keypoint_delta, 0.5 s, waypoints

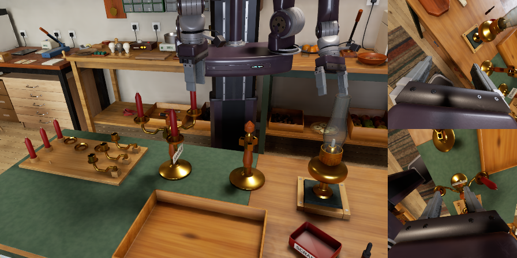R -10 303 819, 1 100 -1, -44 0 -90, 54. L 461 398 920, 1 83 -55, -90 -24 -38, 94. Base. Camera 633, -3 49 87, 100 5 0

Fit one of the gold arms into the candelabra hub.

R382511591529500481470501519 L499500501501499500501499500 B500500500
